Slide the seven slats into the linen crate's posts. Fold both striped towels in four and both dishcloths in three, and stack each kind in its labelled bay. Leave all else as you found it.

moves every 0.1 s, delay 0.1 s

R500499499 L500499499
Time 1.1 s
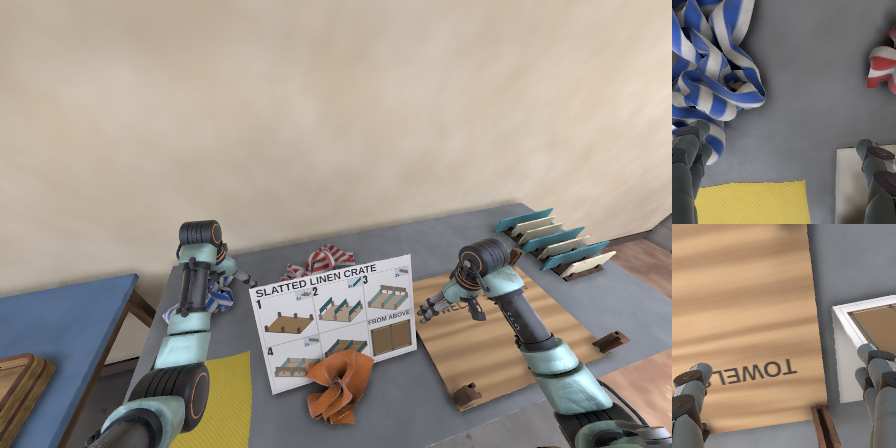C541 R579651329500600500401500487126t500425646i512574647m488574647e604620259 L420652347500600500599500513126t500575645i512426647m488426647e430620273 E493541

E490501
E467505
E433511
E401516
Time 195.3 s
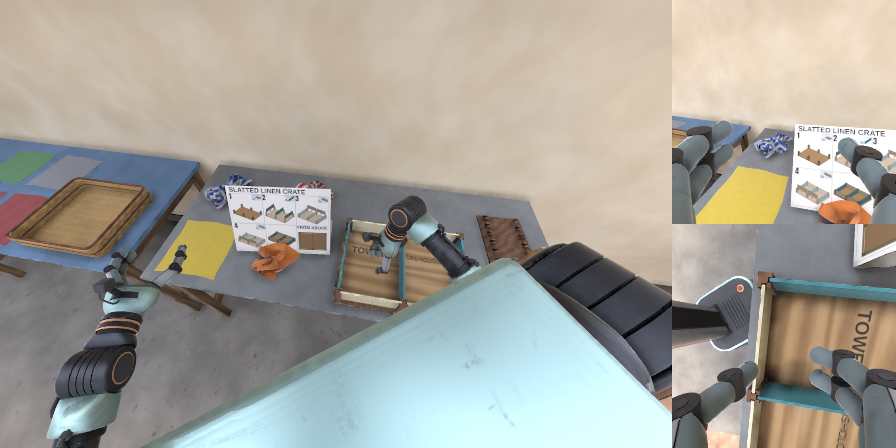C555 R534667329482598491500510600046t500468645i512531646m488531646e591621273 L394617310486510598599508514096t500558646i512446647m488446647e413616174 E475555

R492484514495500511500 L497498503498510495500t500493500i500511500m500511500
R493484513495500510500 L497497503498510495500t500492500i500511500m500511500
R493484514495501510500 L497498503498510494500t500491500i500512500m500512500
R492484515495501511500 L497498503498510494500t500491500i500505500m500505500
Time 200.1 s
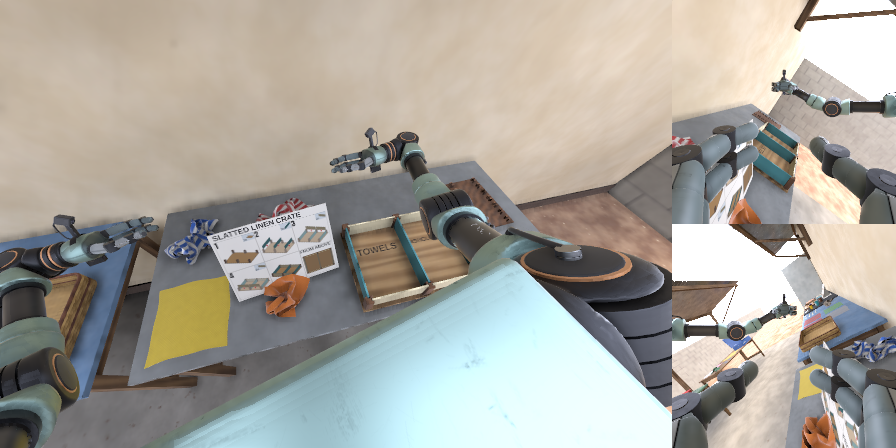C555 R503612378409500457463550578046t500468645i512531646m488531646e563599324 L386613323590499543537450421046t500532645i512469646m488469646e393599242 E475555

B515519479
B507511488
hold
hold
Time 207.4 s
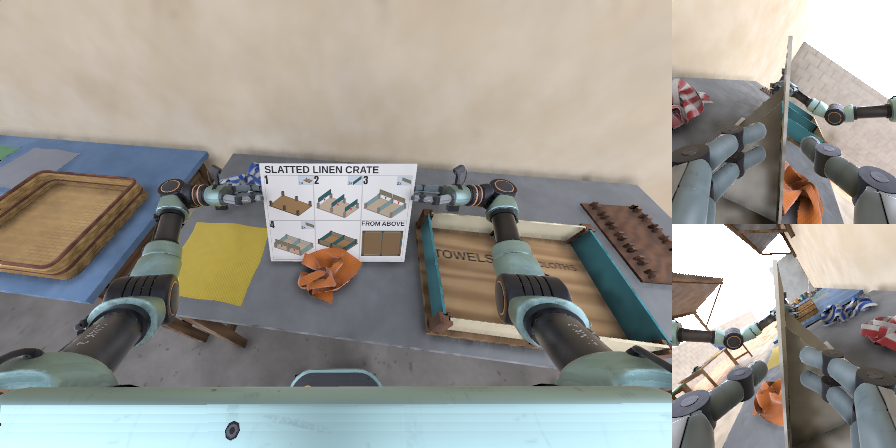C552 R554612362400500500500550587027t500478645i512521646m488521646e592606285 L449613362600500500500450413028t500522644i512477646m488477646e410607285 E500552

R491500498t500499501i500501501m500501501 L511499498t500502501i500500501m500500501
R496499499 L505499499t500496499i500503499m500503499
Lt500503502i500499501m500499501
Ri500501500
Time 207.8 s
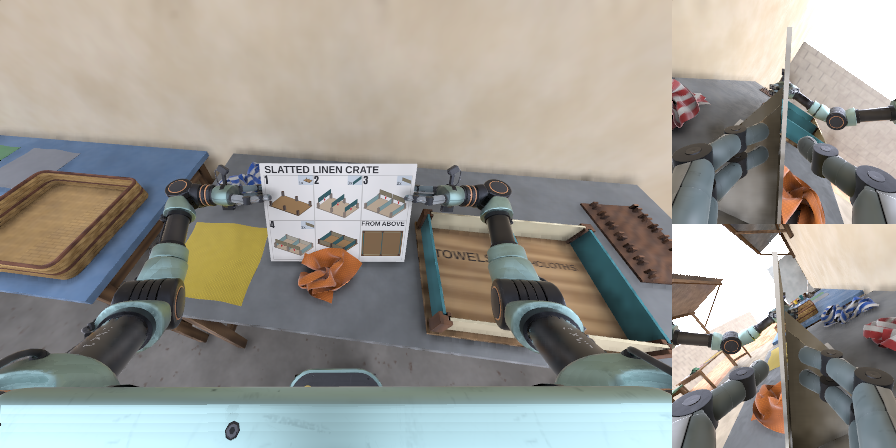C552 R550612361400500500500550586027t500478645i512522647m488521647e590609284 L453612361600500500500450413024t500520644i512479646m488479646e412609284 E500552

Rm500501500 Lt500503501
hold
hold
L500499498
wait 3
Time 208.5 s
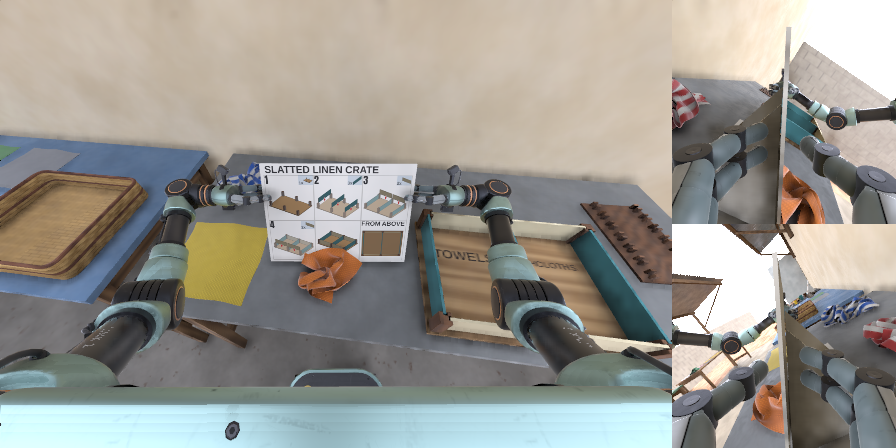C552 R550612361400500500500550587028t500477645i512522647m488522647e590609284 L453612361600500500500450413029t500523645i512478647m488478647e412609284 E500552

Rt500505500i500495500m500494500 Lt500495500i500505500m500505500
hold
Rt500505500i500495500m500494500 Lt500495500i500505500m500505500
Rt500505500i500495500m500494500 Lt500495500i500505500m500505500
Rt500505500i500495500m500494500 Lt500495500i500505500m500505500
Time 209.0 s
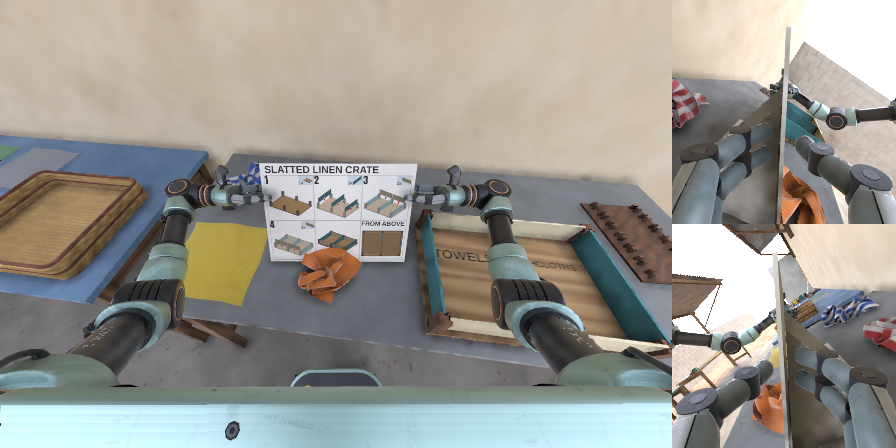C552 R550612361400500500500550587018t500482645i512517647m488516647e590609284 L453612361600500500500450413019t500518645i512483647m488483647e412609284 E500552

Rt500505500i500495500m500494500 Lt500495500i500505500m500505500
Rt500505500i500495500m500494500 Lt500495500i500505500m500505500
Rt500505500i500495500m500494500 Lt500495500i500505500m500505500
Rt500505500i500495500m500494500 Lt500495500i500506500m500506500
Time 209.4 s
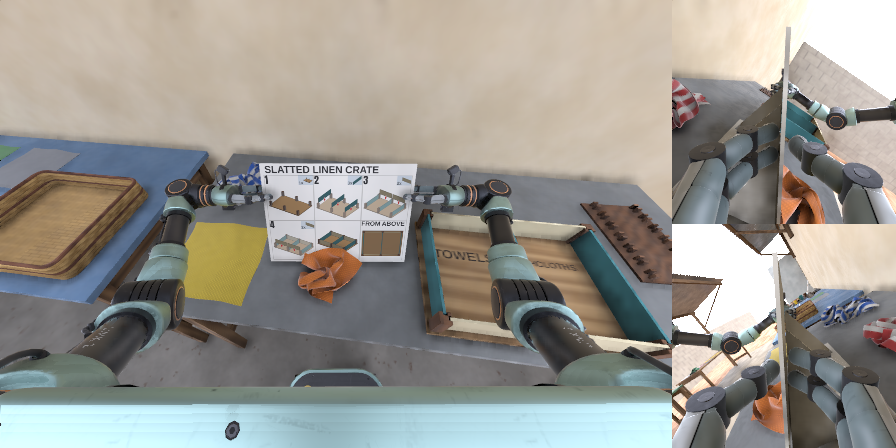C552 R550612361400500500500550587005t500488646i512512647m488510647e590609284 L453612361600500500500450413007t500512645i512488647m488488647e412609284 E500552

Rt500505500i500495500 Lt500495500i500506500m500506500
Rt500501500i500497500m500498499 Lt500497500i500503500m500503500
Rt500511494i500492496m500489495 Lt500490495i500508496m500508496
Rt500522487i500484491m500481490 Lt500479487i500516491m500516491
Rt500529481i500479488m500475486 Lt500472481i500523487m500523487
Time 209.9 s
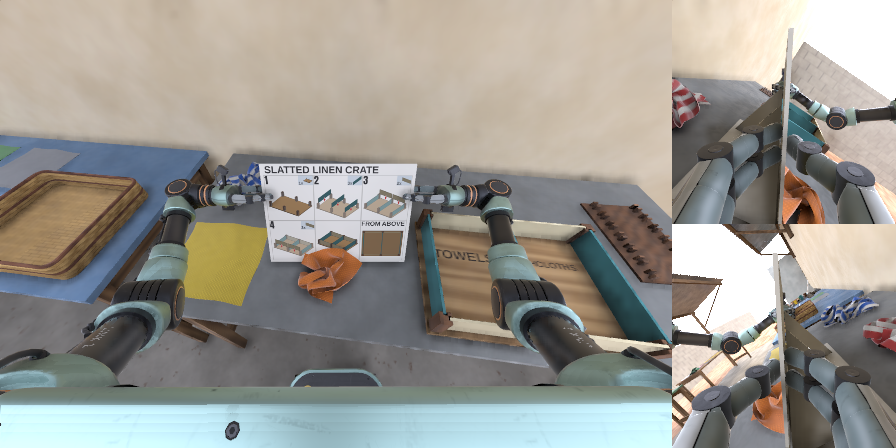C552 R550612361400500500500550587000t500491646i512507647m488507647e590609284 L453612361600500500500450413000t500508646i512492647m488492647e412609284 E500552

hold
R500499499 L499498499
R500496499 L499496499
R501493499 L500492499t500474483
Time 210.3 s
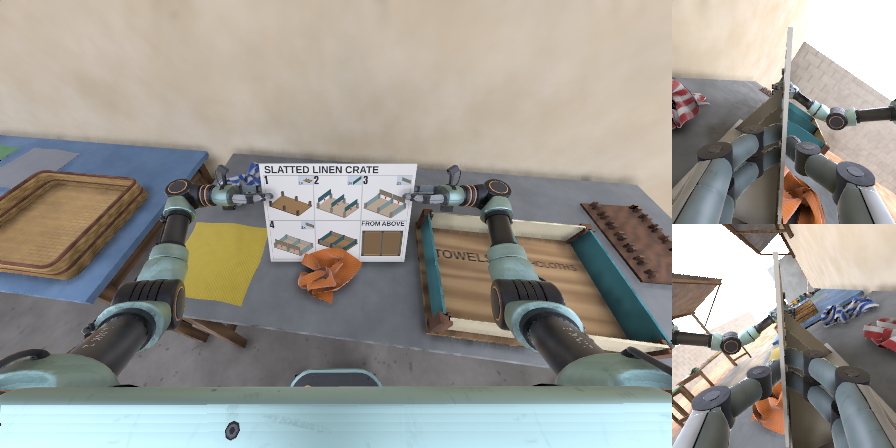C552 R550612361400500500500550587000t500493645i512506646m488506647e590609284 L453612361600500500500450413000t500506644i512493646m488493646e412609284 E500552

R501489499 L500489499
R501487500 L500488500
R501487503 L500488503
R501488506 L500488506
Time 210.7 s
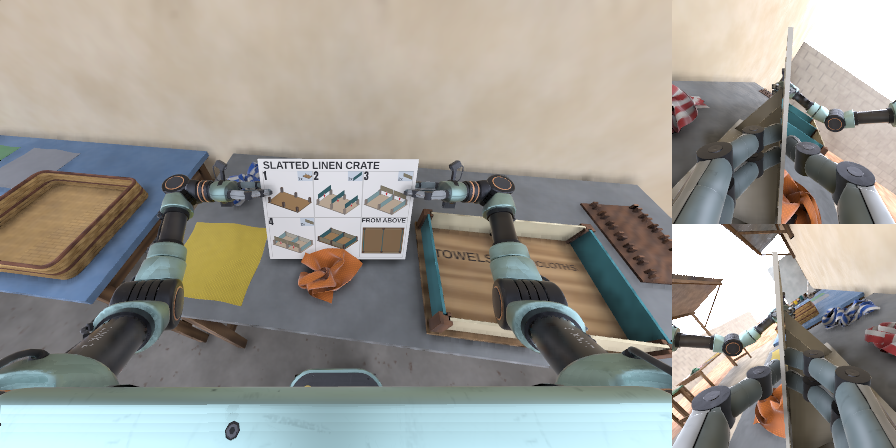C552 R550608362400500500500550587000t500493645i512506646m488506647e591608284 L453608362600500500500450413000t500506644i512493646m488493646e412609284 E500552

R501490508 L501489508
R502491507 L501491508
R501493506 L501493506
R501496504 L500496503
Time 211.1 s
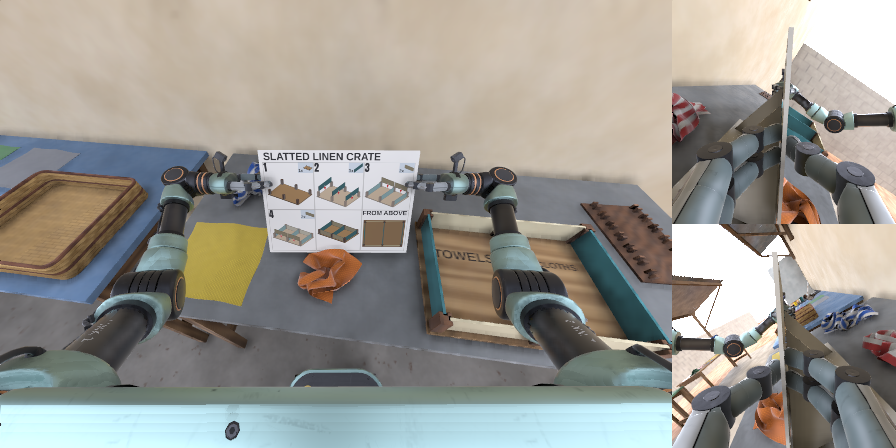C552 R551604365400500500500550587000t500493645i512506646m488506647e590605287 L454604365600500500500450413000t500506644i512493646m488493646e413606287 E500552

hold
hold
L500499499
hold
R500497499 L500497499
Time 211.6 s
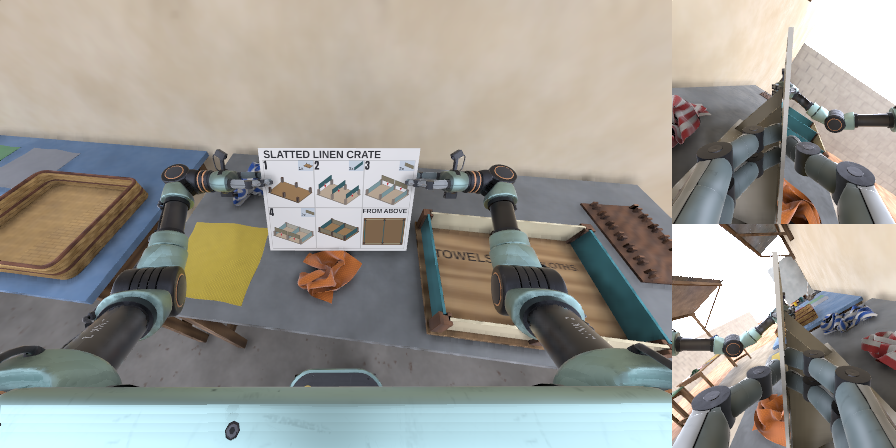C552 R551604366400500500500550587000t500493645i512506646m488506647e590604289 L454604366600500500500450413000t500506644i512493646m488493646e413605288 E500552

R500491499e500491501 L499491498e500491501
R500483498e499482501 L499483498e500482501
R500475498e500476501 L500476498e500476501
R501472498e500476501 L500472498e500476502
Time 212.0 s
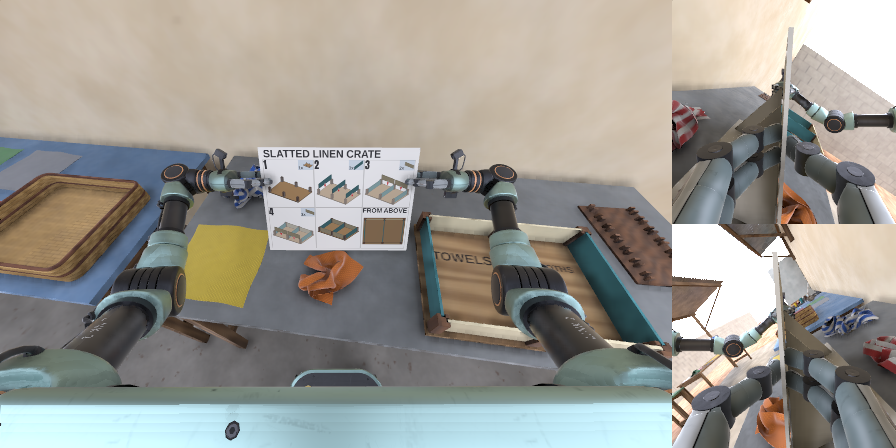C552 R551604366400500500500550587000t500493645i512506646m488506647e590605289 L454604366600500500500450413000t500506644i512493646m488493646e413606288 E500552

R501472499e501477501 L500471499e500476502
R500475499e500477501 L500475499e500477502
R500477498t500527483m500475486e500477501 L499477499e500477501
R500478498e499478501 L499479498e500477501
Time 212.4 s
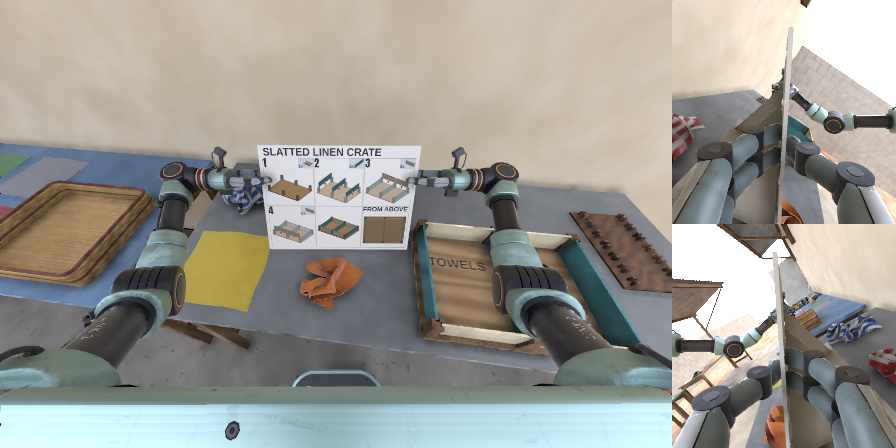C552 R551602366400500500500550587000t500493645i512506646m488506647e590605289 L454602366600500500500450413000t500506644i512493646m488493646e413606288 E500552

R500478499e499477501 L500478499e500476501
R500482499e499477502 L500482498e501477501
R500489498e499484501 L500489499e501484502
R500496498
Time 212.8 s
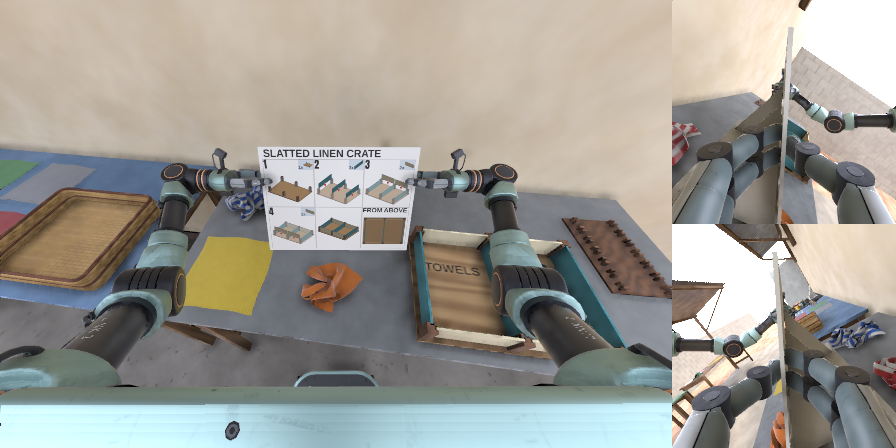C552 R551604366400500500500550587000t500493645i512506646m488506647e590605289 L454603366600500500500450413000t500506644i512493646m488493646e413606288 E500552

hold
hold
hold
hold
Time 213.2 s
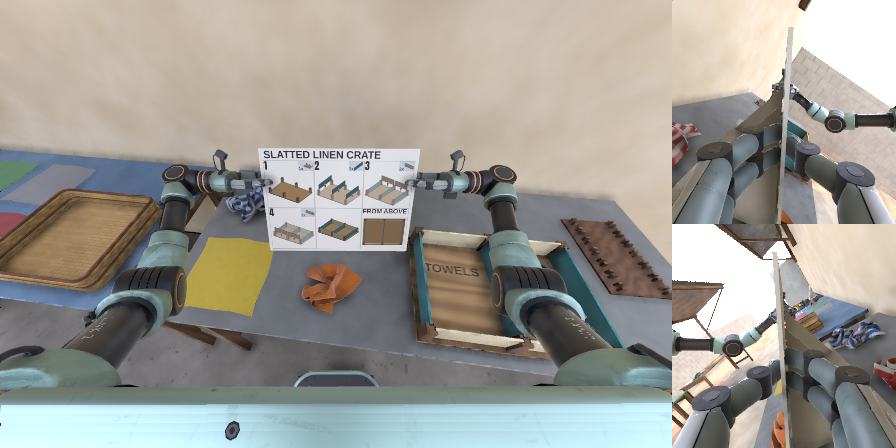C552 R551604366400500500500550587000t500493645i512506646m488506647e590604288 L454604366600500500500450413000t500506644i512493646m488493646e413605288 E500552

B501498500
B503492499
B507483497
R503500500 B511474496
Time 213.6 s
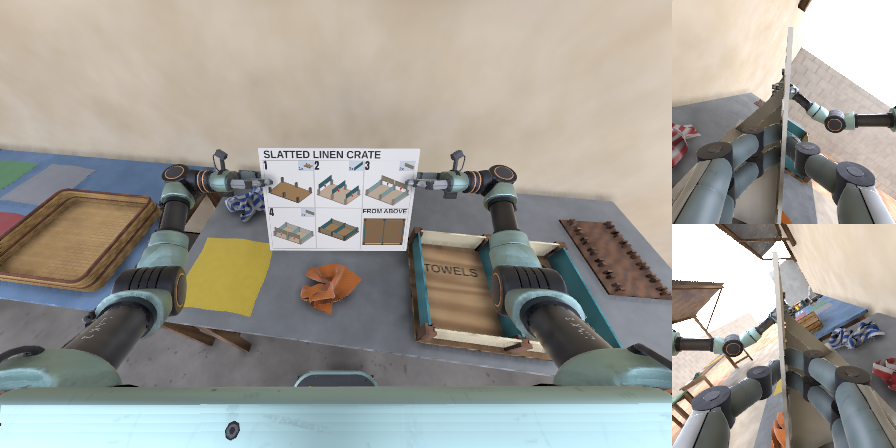C552 R551604366400500500501550587000t500493645i512506646m488506647e590604289 L454604366600500500500450413000t500506644i512493646m488493646e413605289 E500552

B514465494
L503499499 B517458493
B519451492
B521446492
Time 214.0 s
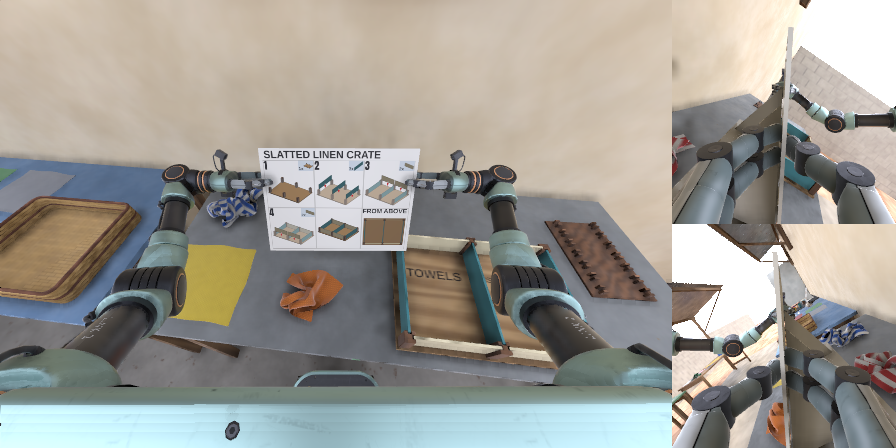C552 R551604366400500500500550587000t500493645i512506646m488506647e587604288 L454604366600500500500450413000t500506644i512493646m488493646e411605287 E500552

B523442491
B525439490
B526436489
B526435489
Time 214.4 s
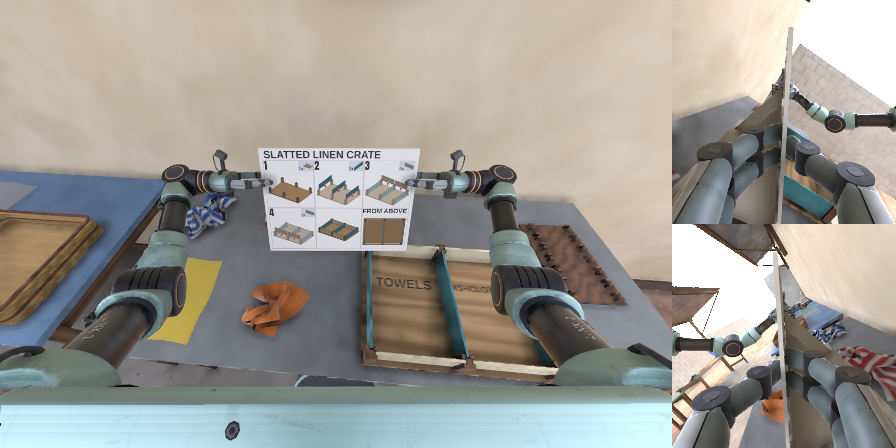C552 R551604366400500500500550587000t500493645i512506646m488506647e586604288 L454604366600500500500450413000t500506644i512493646m488493646e410605287 E500552

B526434489
B526434489
B525437490
B524440490
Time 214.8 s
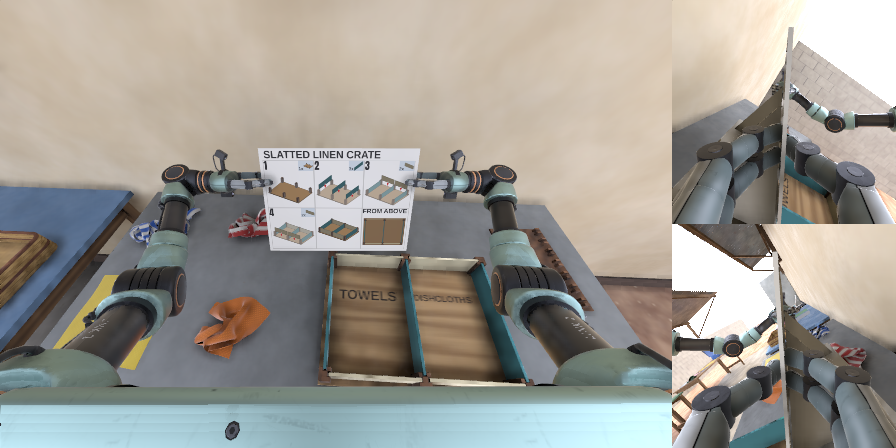C552 R551604366400500500500550587000t500493645i512506646m488506647e586604288 L454604366600500500500450413000t500506644i512493646m488493646e409605287 E500552

Rm500474485 B522445491
Lt500474484i500523487m500523487 B520450492
B517457493
B515464494
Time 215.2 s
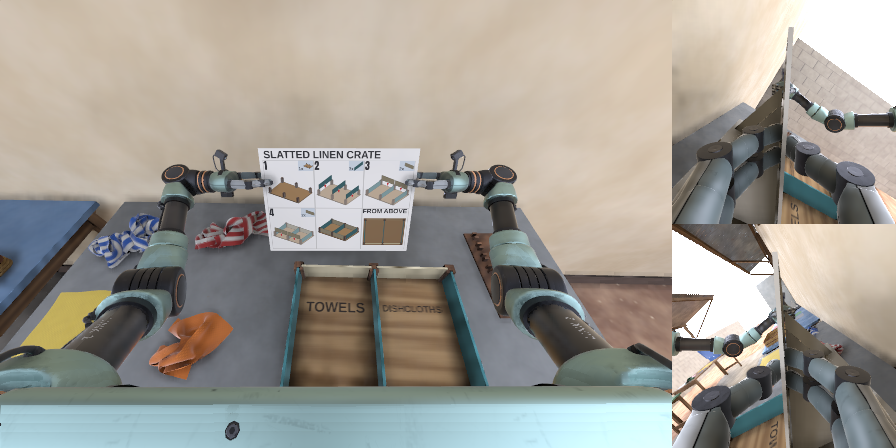C552 R551604366400500500500550587000t500493645i512506646m488506647e587604288 L454604366600500500500450413000t500506645i512493646m488493646e410605287 E500552

B511473495
B508480497
B504489498
hold
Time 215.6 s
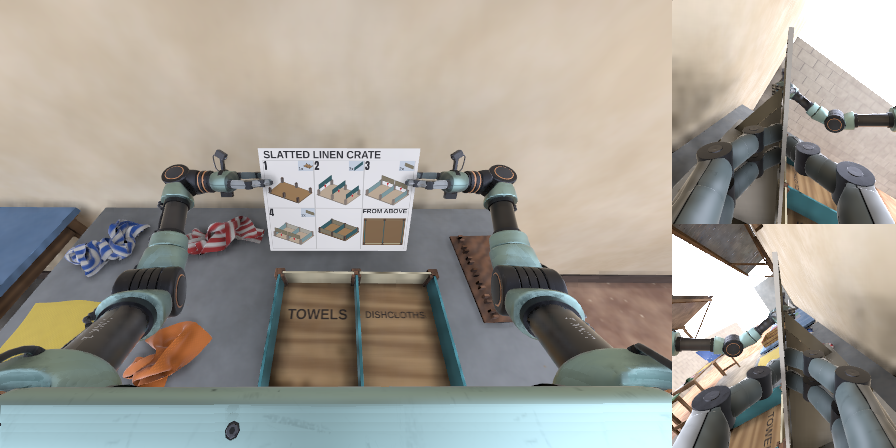C552 R551604366400500500500550587000t500493645i512506646m488506647e589604288 L454604366600500500500450413000t500507645i512493646m488493646e412605288 E500552

hold
hold
hold
hold
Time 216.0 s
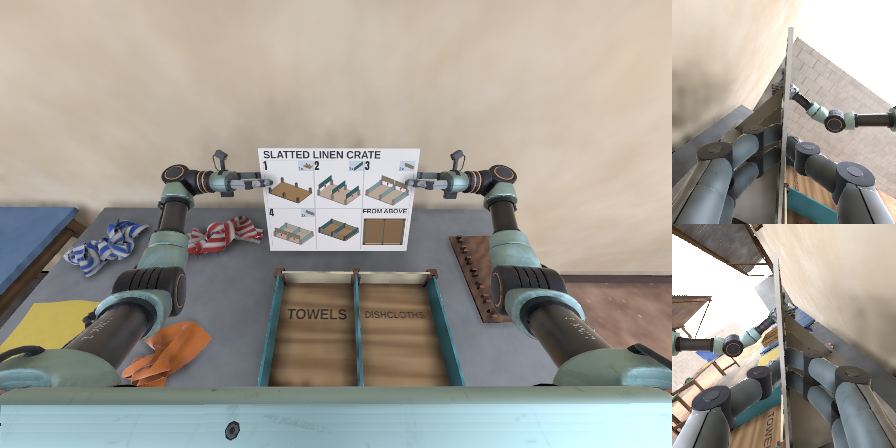C552 R551604366400500500500550587000t500493645i512506646m488506647e590604289 L454604366600500500500450413000t500507645i512493646m488493646e414605288 E500552

hold
hold
hold
R500501499 L500501499
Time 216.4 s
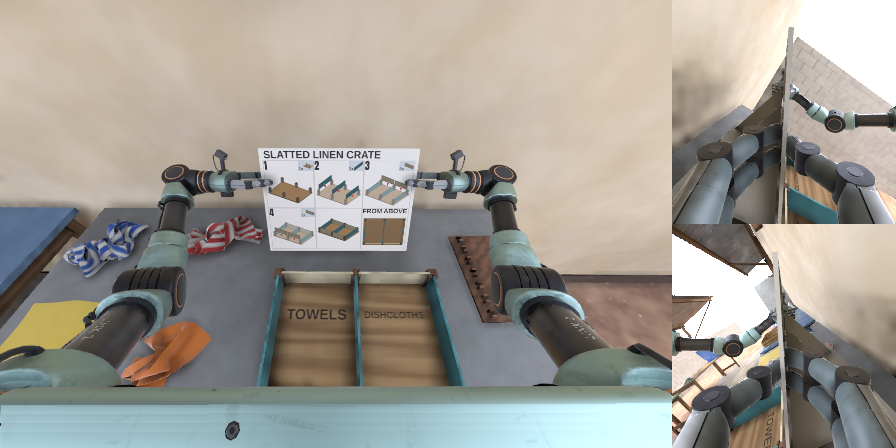C552 R551604366400500500500550587000t500493645i512506646m488506647e590604289 L454604366600500500500450413000t500507645i512493646m488493646e413605288 E500552

R500506499e500506501 L500506499e500506501
R500514499e500515500 L500513499e500515500
R500521499e500521500 L500521498e500521500
R500526499e499521501 L500526499e501522501
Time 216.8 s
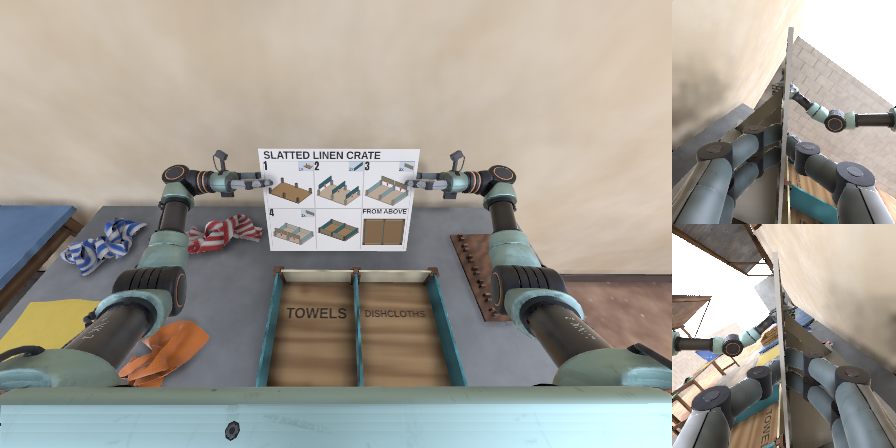C552 R551605366400500500500550587000t500493645i512506646m488506647e590603289 L454604366600500500500450413000t500507645i512493646m488493646e413604289 E500552

R500525498e499522501 L500526499e501522501
R500522498e500522500 L500522499e500522501
R500520499e500521501 L500519498e500521500
R500520499e500520501 L500519498e500521500
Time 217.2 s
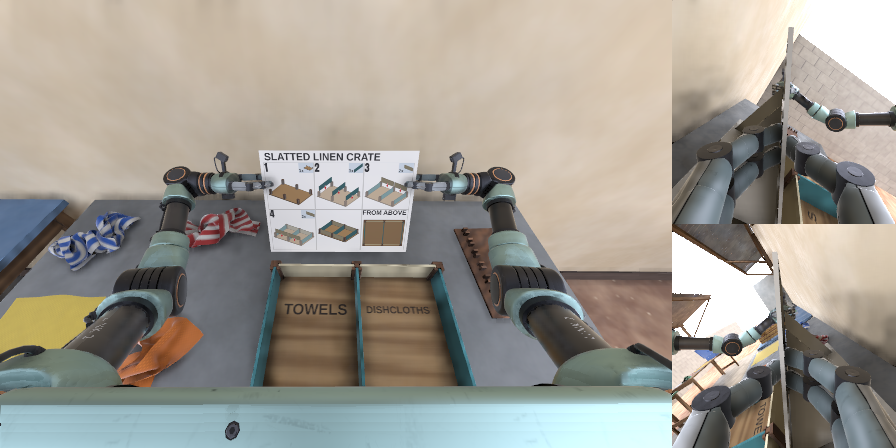C552 R551606366400500500500550587000t500493645i512506646m488506647e589603289 L454606366600500500500450413000t500507645i512493646m488493646e413604288 E500552

R500521498e500521501 L500521498e500521500
R500516499e500520500 L500517499e500520501
R500510499e501517500 L500510499e499517501
hold
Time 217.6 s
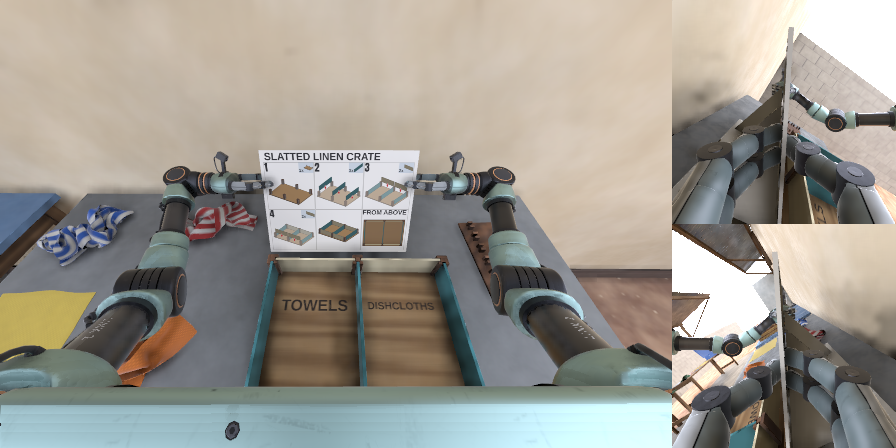C552 R551605366400500500500550587000t500493645i512506646m488506647e590603289 L454605366600500500500450413000t500507645i512493646m488493646e413604288 E500552

hold
hold
hold
hold
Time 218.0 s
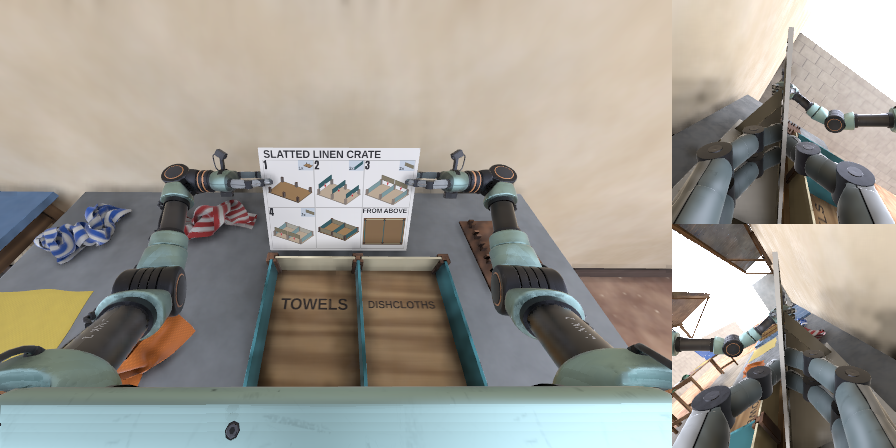C552 R551604366400500500500550587000t500493645i512506646m488506647e590604289 L454604366600500500500450413000t500507645i512493646m488493646e413605289 E500552

R500501499 L500502499
R500504498 L500504498
R500507498 L500507498
R500509499 L500509499
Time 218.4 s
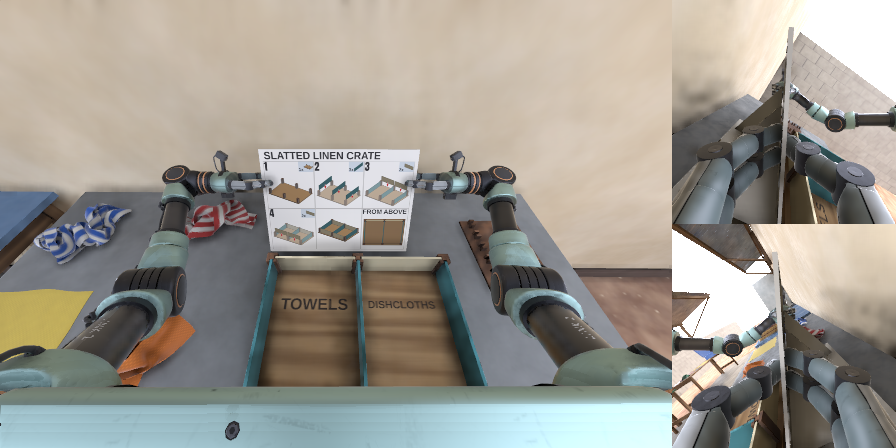C552 R551605366400500500500550587000t500493645i512506646m488506647e590604289 L454605366600500500500450413000t500507645i512493646m488493646e413605288 E500552

R500510499i500481490m500474484 L500510499
R500511499 L500510499
R500510498 L500510499
R500509499 L500510499
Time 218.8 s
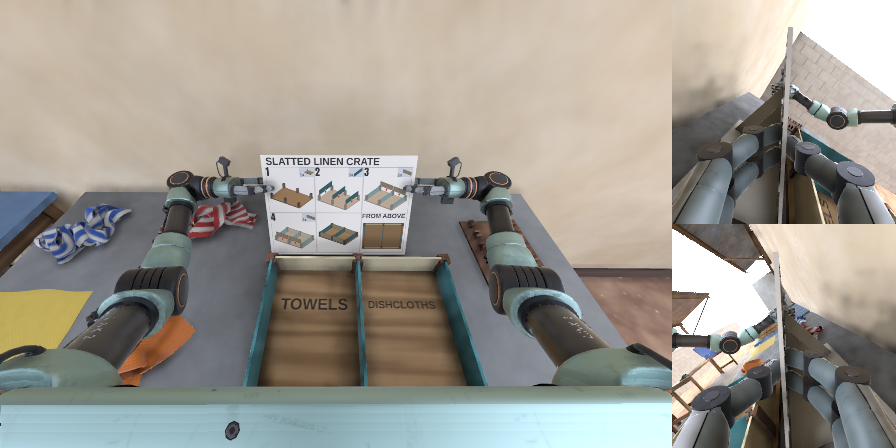C552 R551610366400500500500550587000t500492645i512506646m488506647e589604289 L454610366600500500500450413000t500507645i512493646m488493646e414605289 E500552

R500508499 L500508499
R500505499 L500505499
L500502498
R500502498
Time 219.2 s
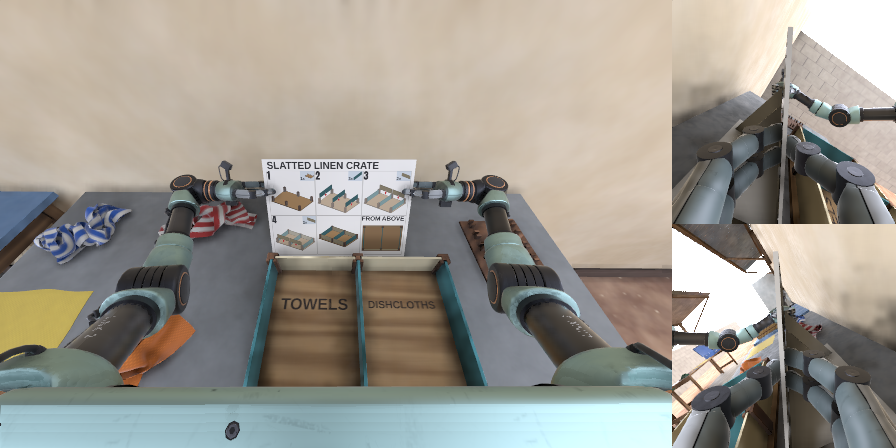C552 R551613366400500500500550587000t500492645i512506646m488506647e588604290 L454613366600500500500450413000t500507645i512493646m488493646e415605289 E500552

hold
L500501499
hold
R500502499
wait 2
Rt500521488i500486493m500480489 Lt500480488i500518491m500518491
Rt500507497i500495498m500493497 Lt500493497i500506498m500506498
Rt500499500i500501500m500501500 Lt500501500i500499500m500499500
Rt500498500i500502500m500502500 Lt500502500i500498500m500498500
Rt500498500i500503500m500503500 Lt500502500i500497500m500497500
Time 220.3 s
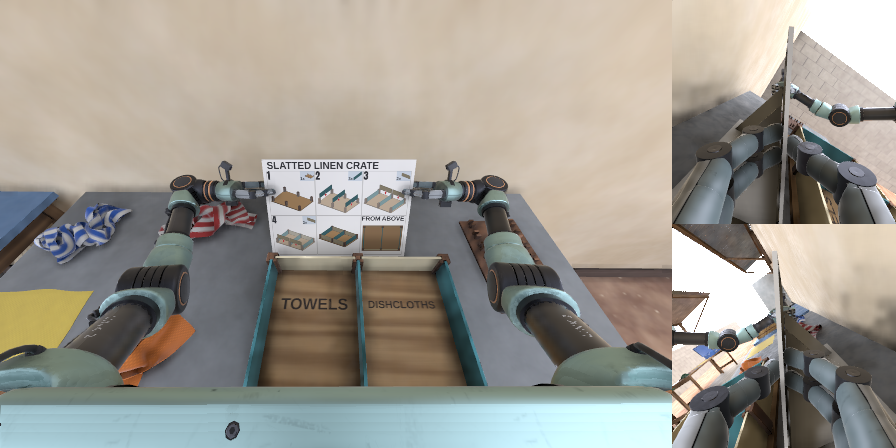C552 R551613367400500500500550587000t500491645i512507646m488507647e588604290 L454613366600500500500450413000t500508645i512492647m488492647e415605290 E500552

Rt500497500i500504500m500504500 Lt500503500i500496500m500496500
Rt500488500i500512501m500513500 Lt500513500i500488500m500488500
Rt500482500i500516501m500517500 Lt500517500i500484500m500484500
Rt500487500i500514500 Li500487500
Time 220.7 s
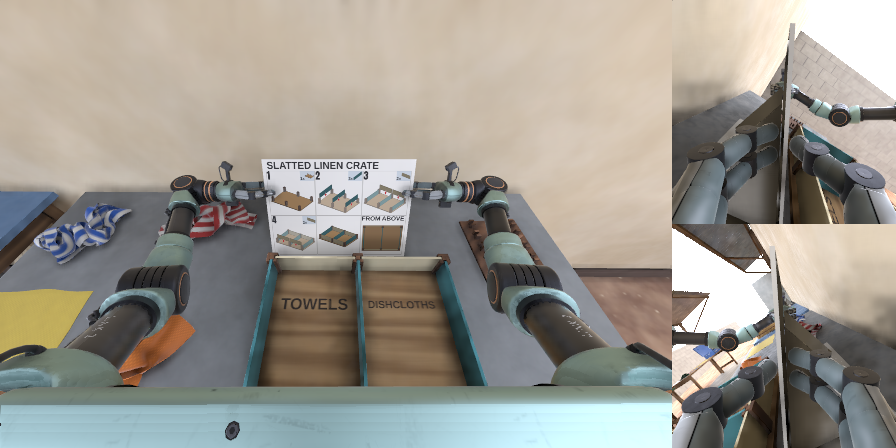C552 R551613366400500500500550587016t500482646i512515647m488515647e588604290 L454613366600500500500450413016t500517645i512484647m488484646e415605289 E500552

Rt500494500 Lt500507500
hold
hold
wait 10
R509499497 L491500497
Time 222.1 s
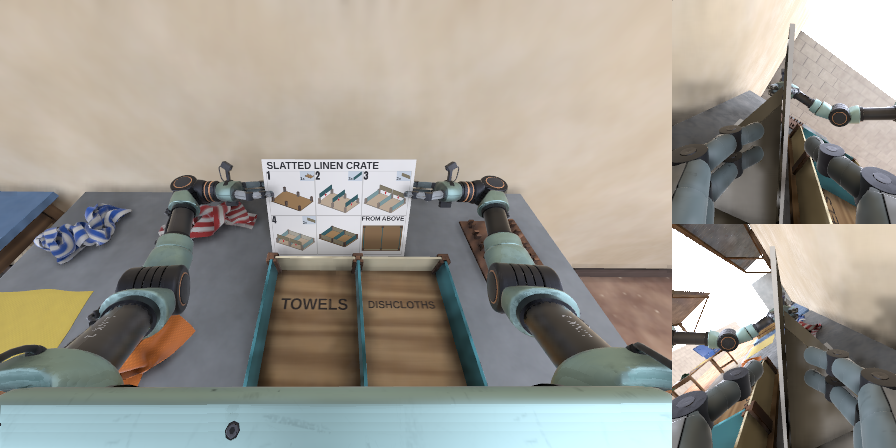C552 R551613366400500500500550587037t500472646i512526646m488526647e588604290 L454613366600500500500450413036t500527645i512474647m488474647e415605289 E500552

R518499495 L482500496
R522499495 L477499495
R521499495 L478498495
R521499495 L478499495
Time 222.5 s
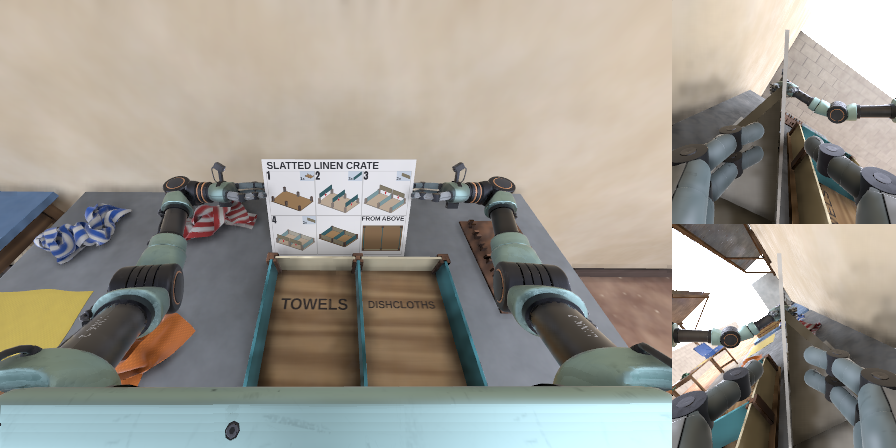C552 R557613365400500500500550586037t500472646i512526646m488526647e591602290 L448613365600500500500450413036t500527645i512474647m488474647e412604289 E500552

R520499495 L480499496
R513499496 L488499497
L496499498
hold
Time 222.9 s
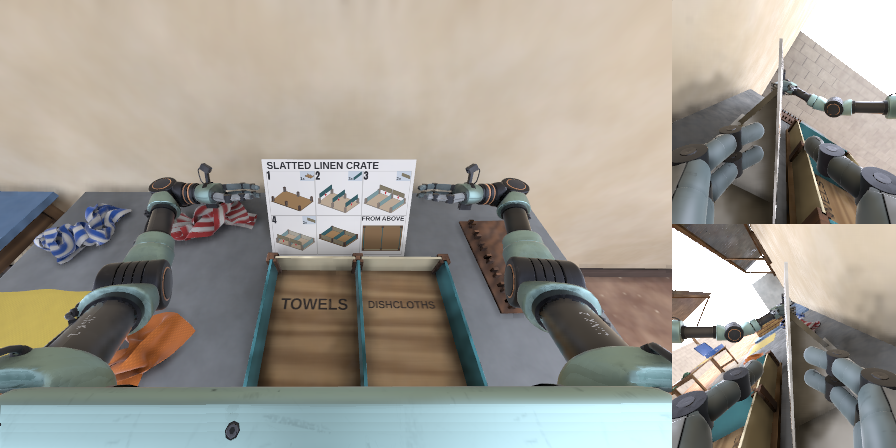C552 R564613364400500500500550587037t500472646i512526646m488526647e594599290 L440613364600500500500450413036t500527645i512474647m488474647e408601290 E500552

hold
R499498499 L500498499
R500493499e500493500 L500493499e500493500
R500487499e500486501 L500487499e500486500
R500480498e500480500 L500480499e500481500
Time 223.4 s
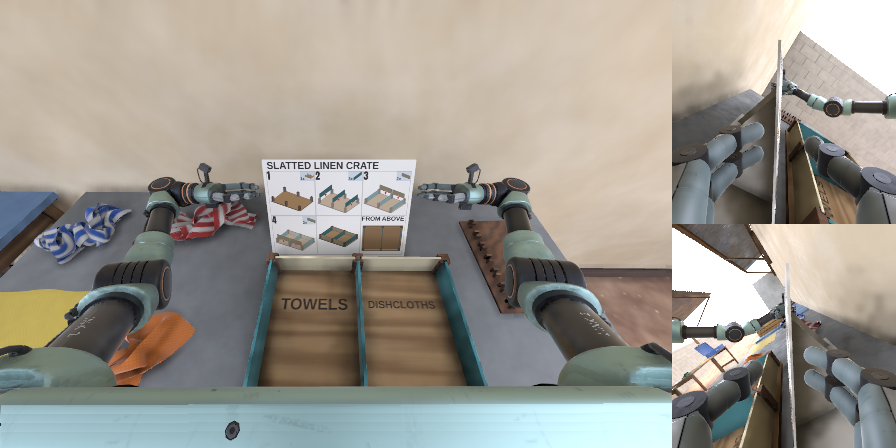C552 R564613364400500500500550586037t500472646i512526646m488526647e595599290 L440613364600500500500450413036t500527645i512474647m488474647e408601290 E500552

R500475498e500480499 L500475498e499480499
R500473499e501480499 L500473498e499480499
R500477499e500480500 L500476499e500480500
R500480499e500480500 L500480499e501479501
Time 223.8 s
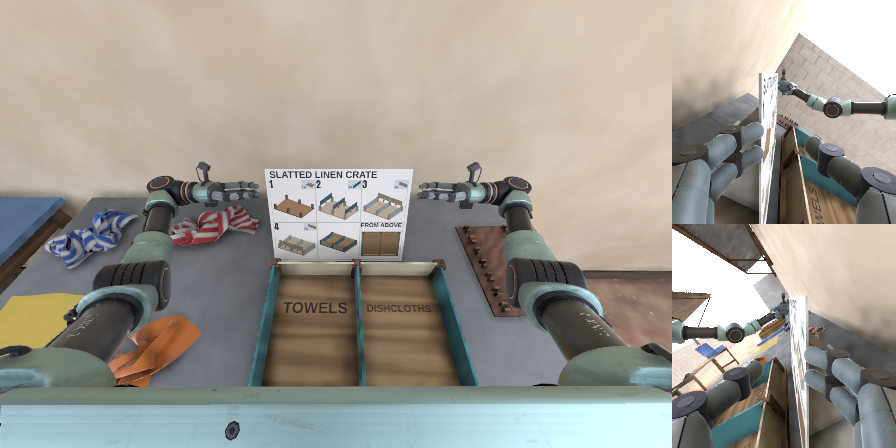C552 R565612364400500500500550587037t500472646i512526646m488526647e595600290 L440611364600500500500450413036t500527645i512474647m488474647e408601289 E500552

R500480499e500479500 L500481499e501479501
R500479499e500479500 L501479499e500479500
R500479498e499479501 L500479499e501479500
R500480498e499479501 L500481498e500479500
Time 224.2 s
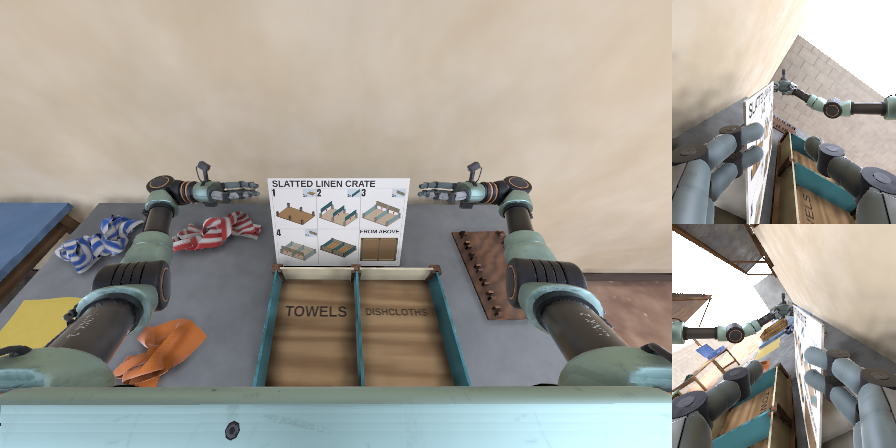C552 R565612364400500500500550587037t500472646i512526646m488526647e595600290 L440611364600500500500450413036t500527645i512474647m488474647e408601289 E500552

R500479499e500479500 L500479499e500479500
R499479499e500480501 L500479499e500480500
R499478499e500479500 L500478499e500479500
R500479499e500479501 L500479499e500479500
